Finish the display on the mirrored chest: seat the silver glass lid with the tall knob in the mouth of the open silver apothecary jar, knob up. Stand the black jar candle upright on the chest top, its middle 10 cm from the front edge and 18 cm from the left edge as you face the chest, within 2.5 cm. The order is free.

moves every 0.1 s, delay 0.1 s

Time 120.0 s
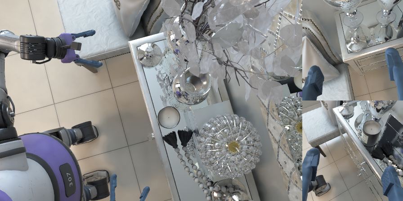C585 R484719201515565574589523461100e485740104 L453727313572567517522501402100e354741322

hold
L501500499
L503502497500503500500
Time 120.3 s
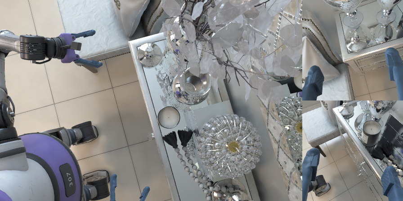C585 R484719201515565574589523461100e485740104 L453727313572567517522501402100e354741322

L508505493499507499500
L513507489498511498500
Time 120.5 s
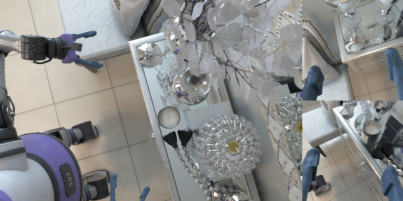C585 R484719201515565574589523461100e485740104 L455728311573567513517501401100e355741322

L517508485497514496500e498502498
L520509481496517494500e497502498
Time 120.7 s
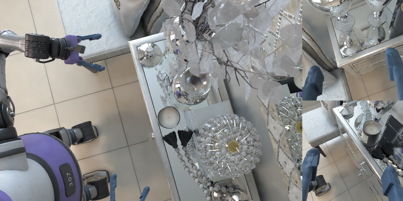C585 R484719201515565574589523461100e485740104 L459730308576565504507498400100e354742321

L523511478495519492500e498505497
L525510477494519490500e499504498
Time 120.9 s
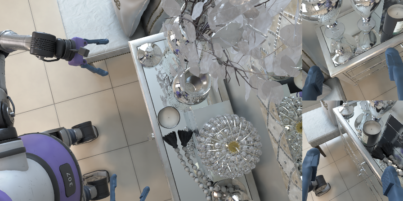C585 R484719201515565574589523461100e485740104 L464733303579561490492495400100e354742321

L525509478493517487500e498504497
L524508482493515484500e497507495
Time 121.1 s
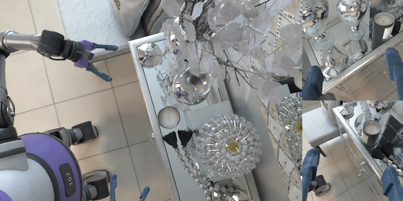C585 R484719201515565574589523461100e485740104 L469735298582553477478491403100e354743321

L524508488493511482500e497508494
L524509495493506481500e497507495
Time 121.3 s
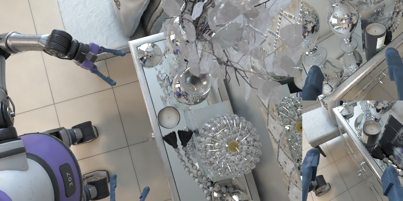C585 R484719201515565574589523461100e485740104 L475736295585540467468489406100e353744320

L522512503494501481500e497507495
L520515512495495482500e496507495
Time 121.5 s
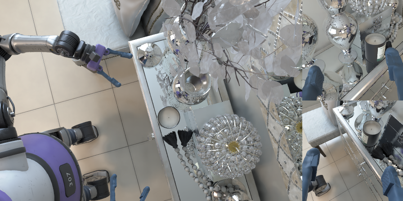C585 R484719201515565574589523461100e485740104 L480739296590526464465490407100e353746319

L517520520496490484500e496506495
L513525526498487488500e496506495
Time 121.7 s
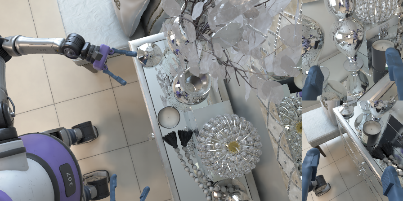C585 R484719201515565574589523461100e485740104 L484743300594513470471491405100e352747318

L508530530501485491500e497505495
L504533531502483494500e497503496
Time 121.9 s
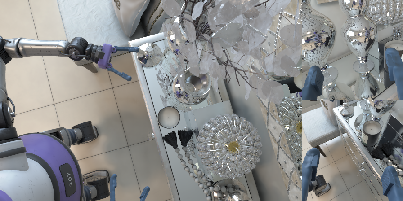C585 R484719201515565574589523461100e485740104 L486750307598506481481493402100e352748316

L500534530503483498500e497502498
L497532527504485500500e497500499
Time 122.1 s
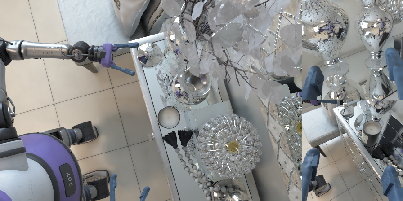C585 R484719201515565574589523461100e485740104 L486758313600505494494495400100e351750315

L495528522504487501500e498499500
L494523517503489502500e498498500
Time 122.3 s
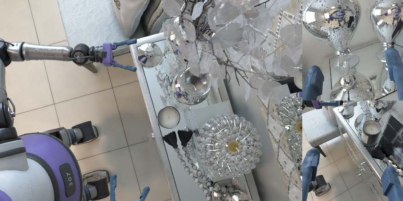C585 R484719201515565574589523461100e485740104 L485764318600505504504498400100e350750315

L495517513502492502500e499498501
L498509507
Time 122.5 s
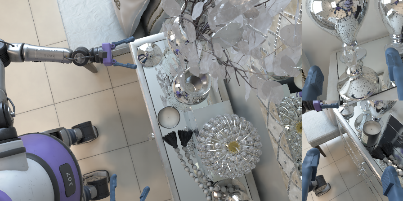C585 R484719201515565574589523461100e485740104 L484768321599507511511499401100e350750315

hold
hold
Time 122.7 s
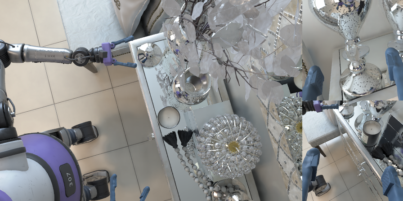C585 R484719201515565574589523461100e485740104 L484769322599507511511500401100e350751314

hold
hold
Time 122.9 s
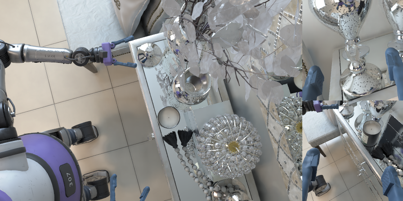C585 R484719201515565574589523461100e485740104 L484769322599507511511500401100e350751314

L509501501500500500460
L519503502501500500460
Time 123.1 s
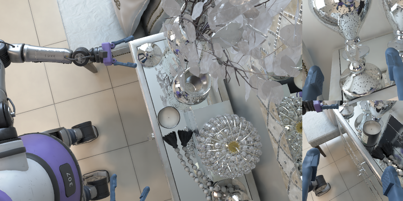C585 R483719201515565574589523461100e485740104 L485769322599507511511500401100e352751315

L526504504501499500460
L529505505500499501468
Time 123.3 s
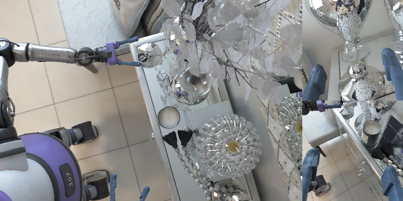C585 R484719201515565574589523461100e485740104 L491770323599506512512500401065e357752316

L527504504
L522503503
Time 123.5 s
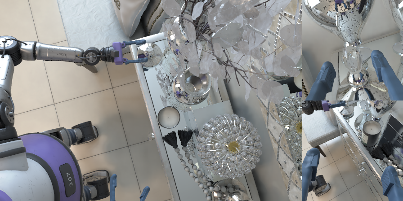C585 R484719201515565574589523461100e485740104 L497771324599507512512501401060e364752318

L516502502
L511501501
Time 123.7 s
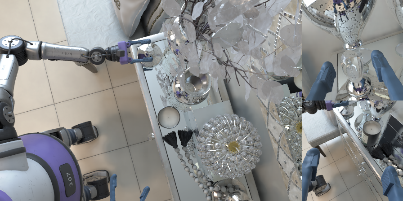C585 R484719201515565574589523461100e485740104 L501771324599507512512500401059e368753318

L506501501
hold
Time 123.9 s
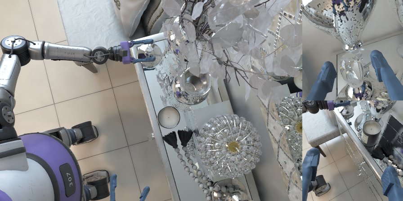C585 R484719201515565574589523461100e485740104 L503771324599507512512501401058e369753318

hold
L500500500500500500460
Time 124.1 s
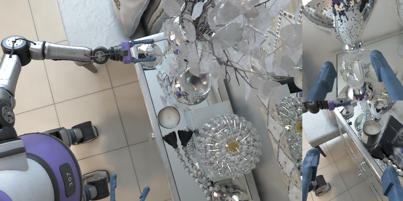C585 R484719201515565574589523461100e485740104 L503771324599507512512501401058e369753318

L500500500500500500460
L500500500500500500460
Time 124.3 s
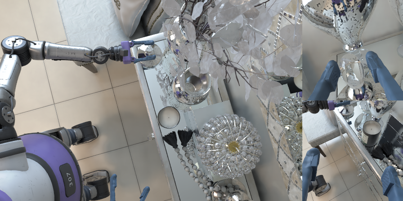C585 R484719201515565574589523461100e485740104 L503771324599507512512501401024e369753318

L499500500500500500476
hold
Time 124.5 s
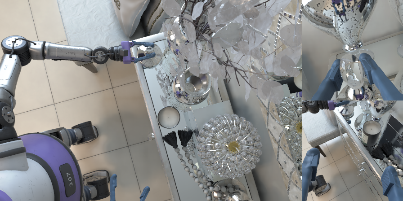C585 R484719201515565574589523461100e485740104 L503771324599507512512501401024e369753318

hold
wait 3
L500489500
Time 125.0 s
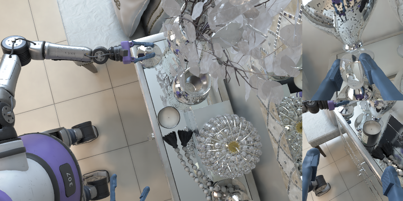C585 R484719201515565574589523461100e485740104 L503771324599507512512501401024e369753318

L500478499500498499500
L500466497500497499500
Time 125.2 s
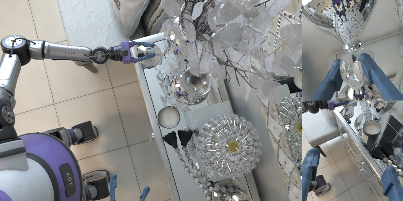C585 R484719201515565574589523461100e485740104 L503768324599507513513500401024e369748321

L499460493500496500500
L496460482500495500500
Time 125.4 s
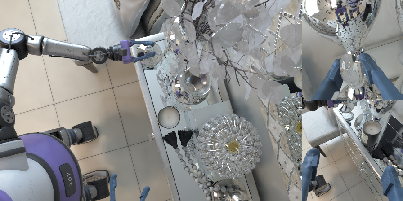C585 R484719201515565574589523461100e485740104 L503761323599507515515500401024e370739326

L494464470500495500500
L493468462500496500500
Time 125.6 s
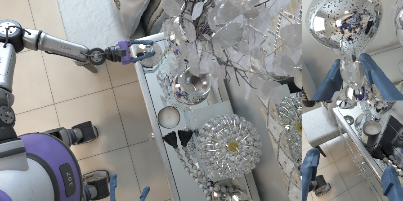C585 R484719201515565574589523461100e485740104 L501752318598507520520500402024e371734328

L493471458500496500500
L494472457500495499500
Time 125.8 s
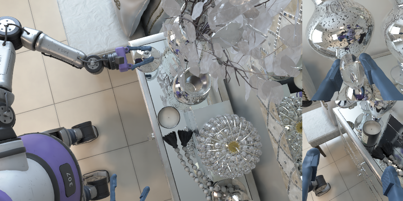C585 R484719201515565574589523461100e485740104 L500746310597507523523501403024e374734329

L497471457499495499500
L501471457499495499500
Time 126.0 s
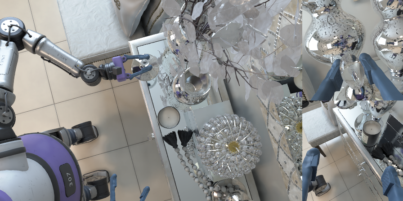C585 R484719201515565574589523461100e485740104 L498739300596507527527500404024e379738327

L505470457500495499500
L508470459500495500500
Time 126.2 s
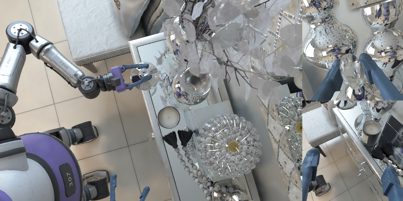C585 R484719201515565574589523461100e485740104 L499733290595507530530500405024e389744323

L511470460500496500500
L514470460500496499500
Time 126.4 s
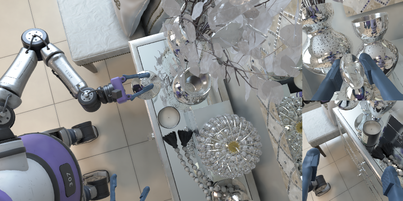C585 R484719201515566574589523461100e485740104 L501726281594507534534500406024e402748318

L516470461500495499500
L515472463499495500500
